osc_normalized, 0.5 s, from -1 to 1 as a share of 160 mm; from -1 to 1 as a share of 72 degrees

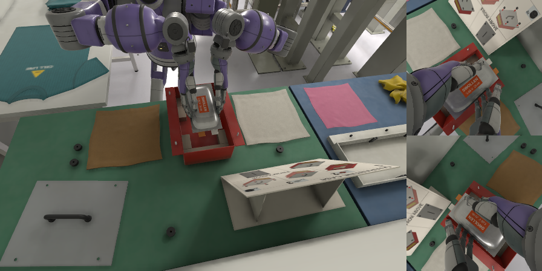R 416 233 242, -2 76 -65, 43 -58 -70, 30, tips 68 88 86, 32 129 110, 6 138 116, -21 129 111. L 421 214 248, 37 -71 -59, -10 -67 74, 31, tips 69 -88 87, 32 -129 110, 6 -138 116, -20 -129 111. Base. Camera 882 248 731, -54 -2 -84, -8 100 2

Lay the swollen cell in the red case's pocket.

[0.000, 0.000, 0.000, 0.000, 0.000, 0.000, 0.69, 0.000, 0.000, 0.000, -0.003, -0.009, 0.003, 0.000, 0.000, 0.000, 0.000, 0.000, 0.000, 0.000, 0.000, 0.000, 0.000, 0.000, 0.000, 0.68, 0.000, 0.000, 0.000, 0.002, 0.008, 0.005, -0.005, 0.007, 0.006, 0.000, 0.000, 0.000, -0.036, -0.005, 0.000]
